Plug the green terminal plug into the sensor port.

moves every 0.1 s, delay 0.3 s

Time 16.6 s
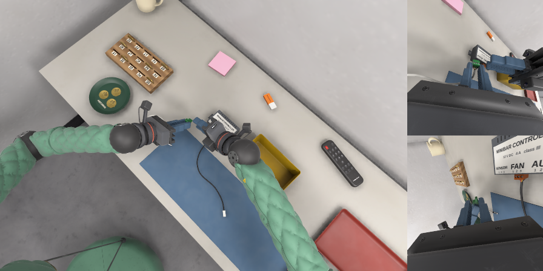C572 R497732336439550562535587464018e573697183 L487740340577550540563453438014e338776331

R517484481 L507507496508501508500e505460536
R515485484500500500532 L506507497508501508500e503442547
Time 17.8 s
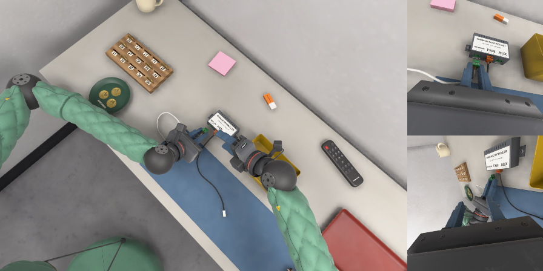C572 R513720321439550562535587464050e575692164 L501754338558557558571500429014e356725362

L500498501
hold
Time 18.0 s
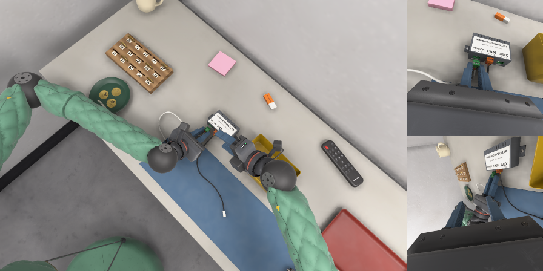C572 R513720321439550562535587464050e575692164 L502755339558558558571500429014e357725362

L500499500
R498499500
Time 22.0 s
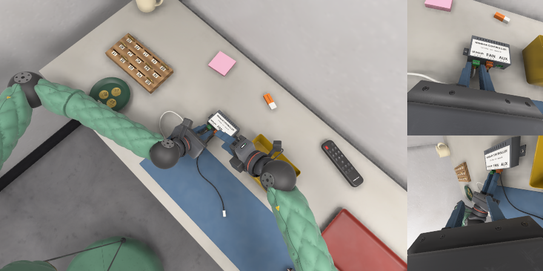C572 R513720321439550562535587464050e575692164 L503755340556563554570500428019e358723363

L498498498
L498498499499500501500
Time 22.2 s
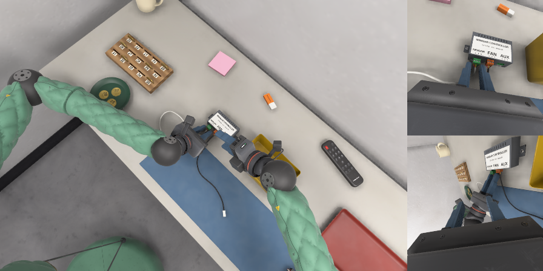C572 R513720321439550562535587464050e575692164 L502755339551571550570500429019e360721363

hold
L499498500500500500492
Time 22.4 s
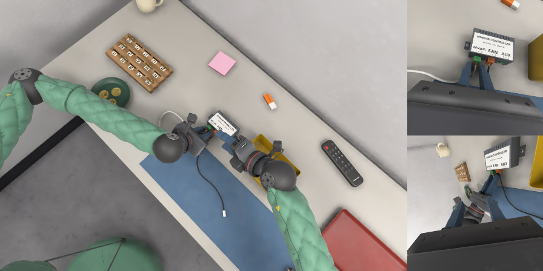C572 R513720321439550562535587464050e575692164 L502755339548574547570500429019e360720364

hold
hold
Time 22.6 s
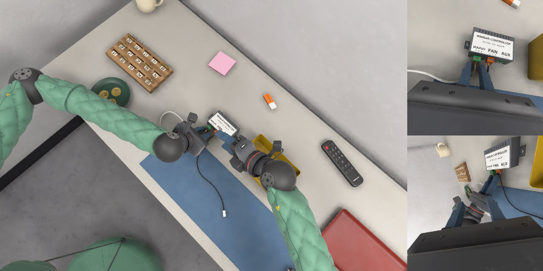C572 R513720321439550562535587464050e575692164 L502755339548574547570500429019e360720364

hold
hold
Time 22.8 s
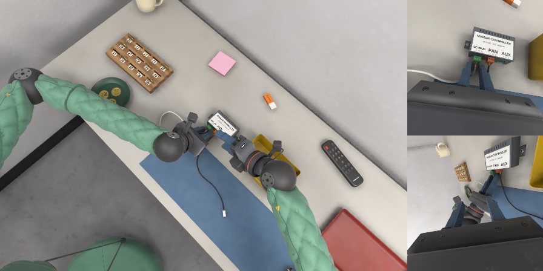C572 R513720321439550562535587464050e575692164 L502755339548574547570500429011e360720364

L500499501
L501499502
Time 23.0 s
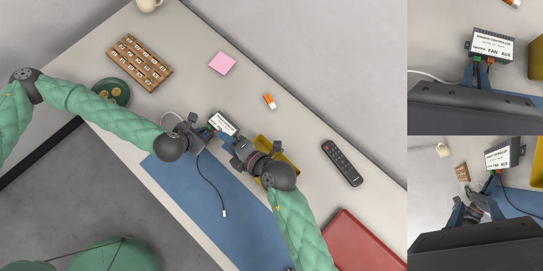C572 R513720321439550562535587464050e575692164 L502755339548574547570500429011e360720364

L501499502
L502499502
L503500504
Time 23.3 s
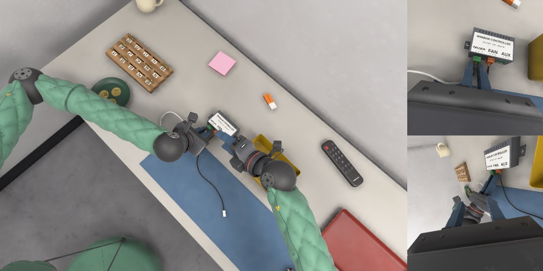C572 R513720321439550562535587464050e575692164 L502755339548574547570500429011e361720364

L504500505
L504500506
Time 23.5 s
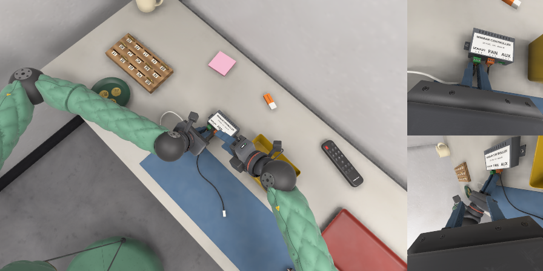C572 R513720321439550562535587465050e575692164 L502755339548575547570500429011e361720364

L505500507
L506501508
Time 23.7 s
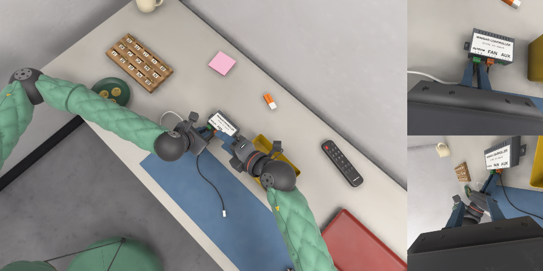C572 R512720321439550562535587465050e575692164 L502755339547575547570500429011e361720363

L507501509
hold
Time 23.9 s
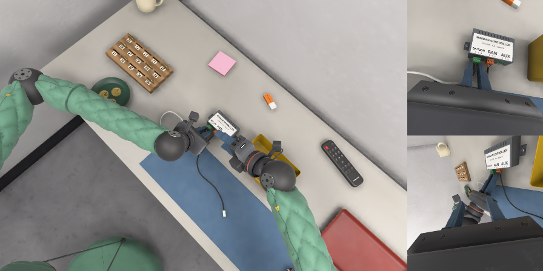C572 R513720321439550562535587465050e575692164 L503755339547575546570500429011e361720363

hold
L502500504
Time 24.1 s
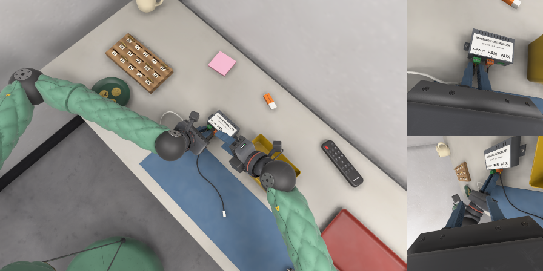C572 R513720321439550562535587465050e575692164 L503755339547575546570500429012e362720363

L500499502
L499499500
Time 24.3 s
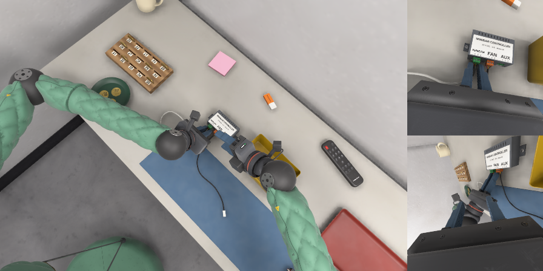C572 R513720321439550562535587464050e575692164 L503755340547575546570500429012e362720363

L498498499
L498498499
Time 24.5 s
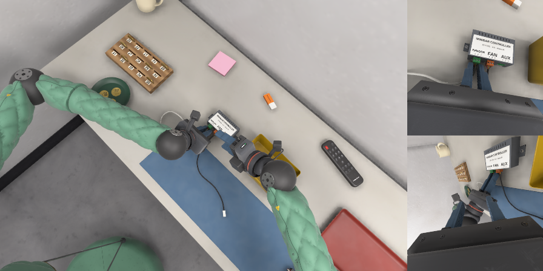C572 R513720321439550562535587464050e575692164 L503755340547575546570500429011e362721363

hold
L498498499
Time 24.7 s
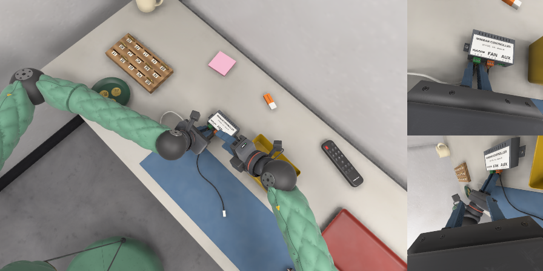C572 R513720321439550562535587464050e575692164 L503755340547575547570500429011e361721363

hold
hold
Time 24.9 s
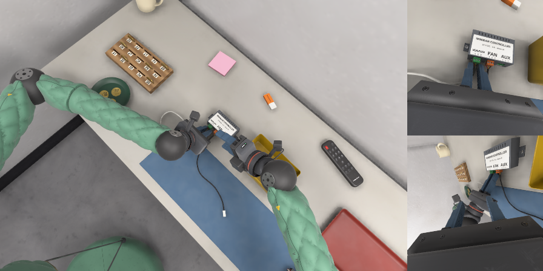C572 R513720321439550562535587464050e576692164 L503755340548575547570500429011e361721363

hold
L498499499500500500508
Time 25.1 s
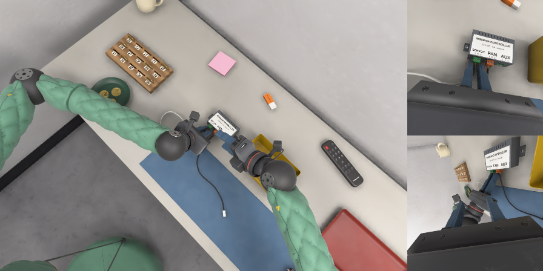C572 R513720321439550562535587464050e575692164 L503755340548574547570500429011e361721363

hold
hold
L499498500
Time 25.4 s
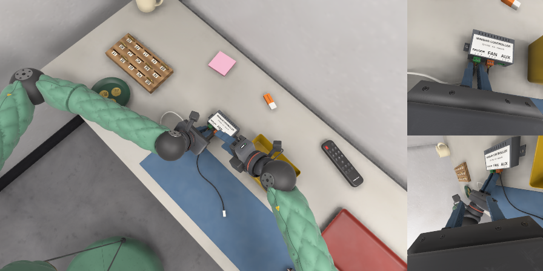C572 R513720321439550562535587464050e575692164 L503755340548574547570500429011e361721363

L500498501
L501498502
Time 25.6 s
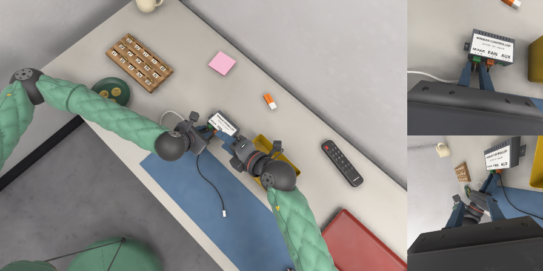C572 R513720321439550562535587464050e575692164 L503755340548574547570500429019e361721363

L501498502
L501498503
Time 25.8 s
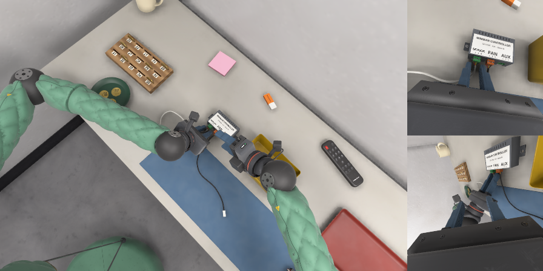C572 R513720321439550562535587464050e575692164 L503755340548574547570500429019e361721363

L501498503
hold
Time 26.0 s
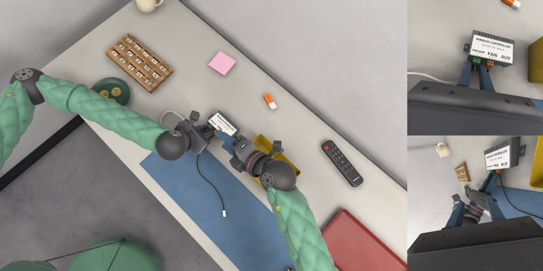C572 R513720321439550562535587464050e575692164 L504755340548574547570500429019e361721363

hold
L499499500500500500481
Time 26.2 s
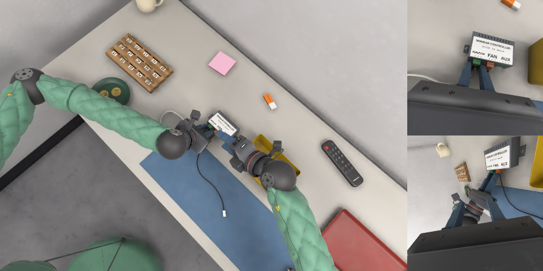C572 R513720321439550562535587464050e575692164 L504755341548575547570500429019e362720363

hold
hold
hold
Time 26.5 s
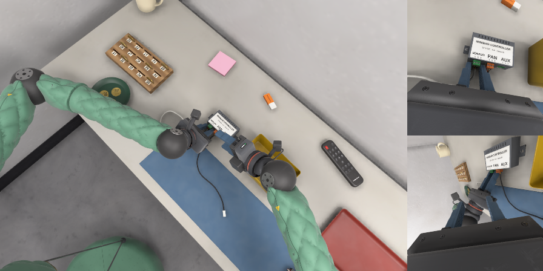C572 R513720321439550562535587464050e575692164 L504755341547575547570500429019e362720363

L498498499
hold
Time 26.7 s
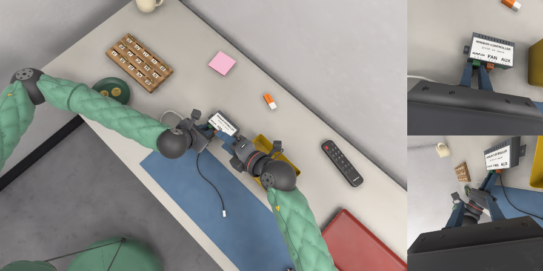C572 R513720321439550562535587464050e575692164 L504755341547575547570500429014e362720363

L497498498
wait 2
L498498498500500500500
L499498499
hold
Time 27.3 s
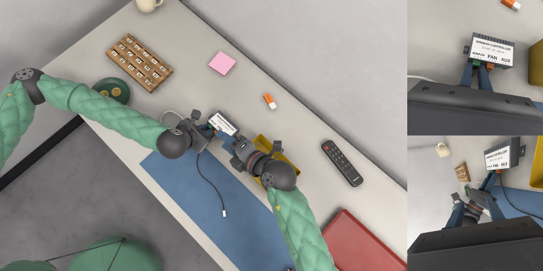C572 R513720321439550562535587464050e575692164 L504755341548574547570500429014e362721363

hold
hold
L498498499500500500510
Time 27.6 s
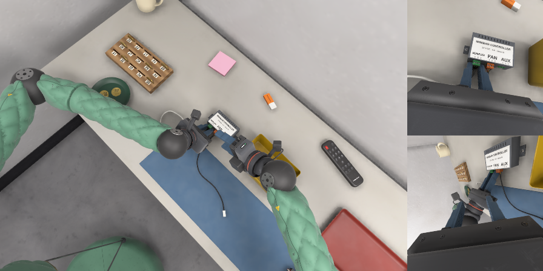C572 R513720321439550562535587464050e575692164 L504755341547574547570500429014e362721363

L498498499500500500506
hold
L499498500
L498497500
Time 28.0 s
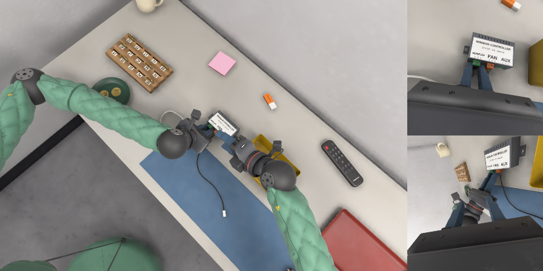C572 R513720321439550562535587464050e575692164 L504755341547574547570500429020e362721363

L497494498
L494488495e501494502
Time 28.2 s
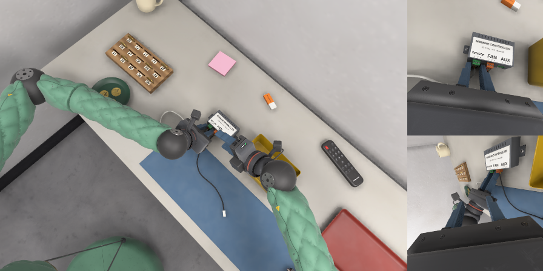C572 R513720321439550562535587464050e575692164 L504755341547574547570500429020e362721363

L491481493
L488474490500500500540
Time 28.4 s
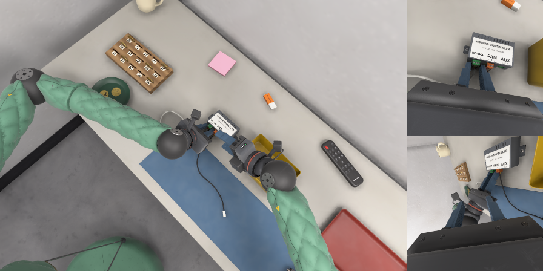C572 R513720321439550562535587464050e575692164 L504754341547574547570500429020e362720363

L486470486500500500540
L485468485500500500540
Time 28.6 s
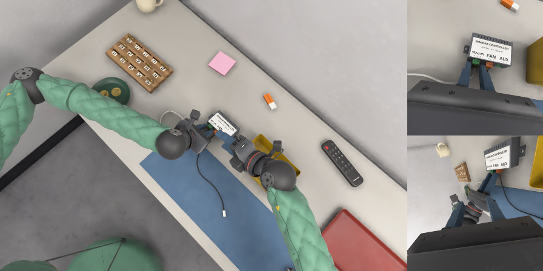C572 R513720321439550562535587464050e575692164 L503751340547574547570500429020e361718364

L484467485500500500522
L485472487e499488503
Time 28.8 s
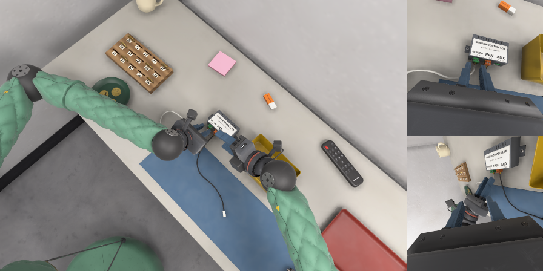C572 R513720321439550562535587464050e575692164 L500746337547574547570500429037e360715365

L490480491
L494489495
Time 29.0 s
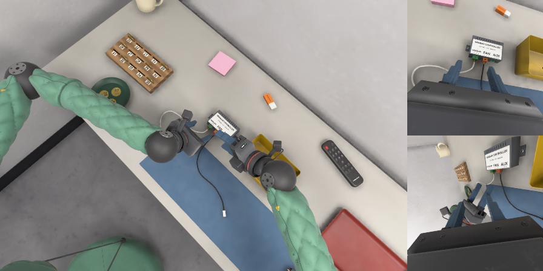C572 R513720321439550562535587465050e575692164 L497739334548574547570500429070e360713366

hold
hold
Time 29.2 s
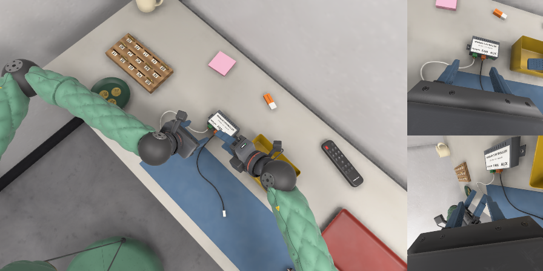C572 R513720321439550562535587465050e575692164 L494733331548574547570500429070e360710366

hold
hold
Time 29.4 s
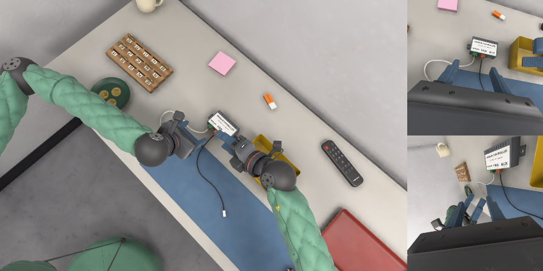C572 R513720321439550562535587464050e575692164 L493732330548574547570500429070e360710367

hold
hold
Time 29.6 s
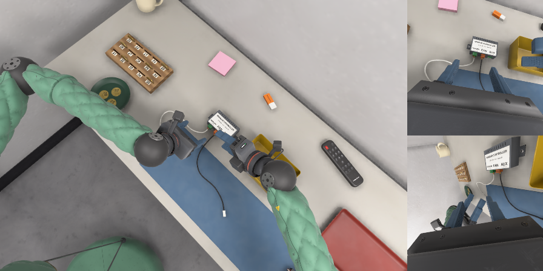C572 R513720321439550562535587464050e575692164 L494732331547574547570500429070e360710367

hold
hold
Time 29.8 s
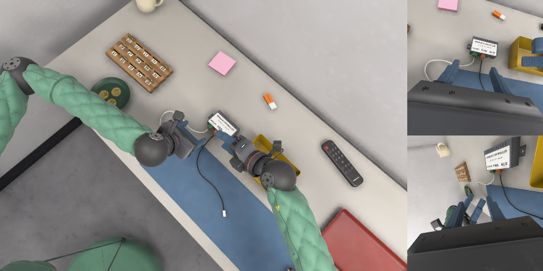C572 R513720321439550562535587464050e575692164 L493732331547574547570500429070e360710367

hold
hold
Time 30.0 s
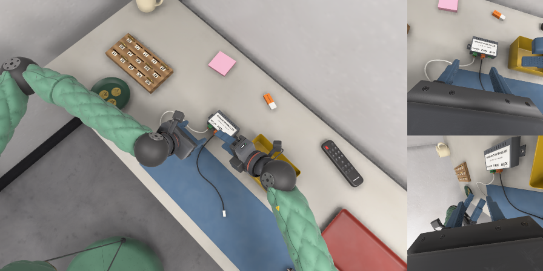C572 R513720321439550562535587464050e575692164 L493732331547574547570500429070e360710367

hold
hold
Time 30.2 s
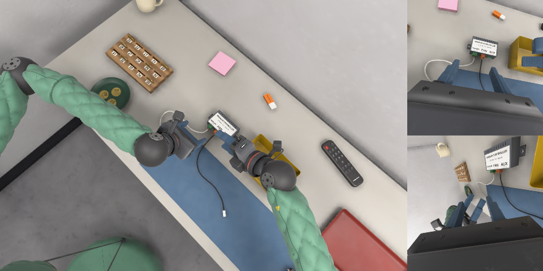C572 R513720321439550562535587464050e575692164 L494732331547574547570500429070e360710367

done
